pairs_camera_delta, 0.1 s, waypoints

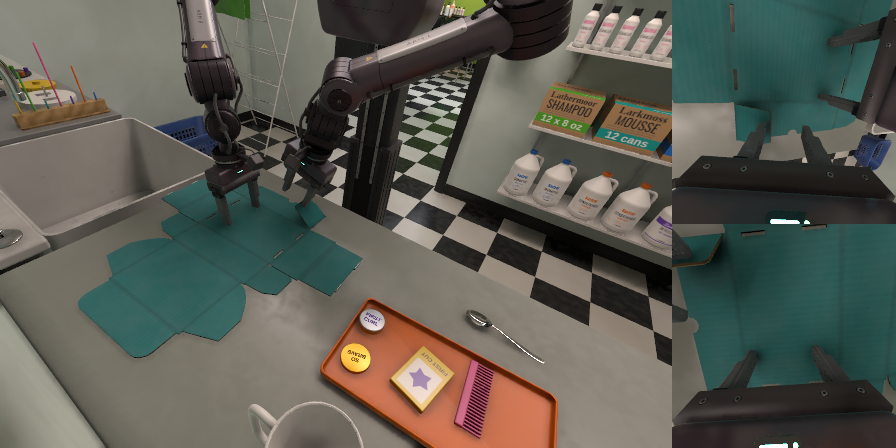R -224 -32 750, 2 83 56, -53 49 -69, 80. L -93 -71 746, -37 60 71, -76 -64 15, 50. Base. Camera 475, 9 -78 -62

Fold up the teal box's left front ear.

R: position x=-2 y=+11 z=+9 rotation rx=-0.3 ry=+0.5 rz=+0.2 grip=+1 | L: position x=-8 y=+6 z=+9 rotation rx=+2.1 ry=-1.5 rz=+2.2 grip=-1 | base forward=+0 left=+0 turn_left=+0.0
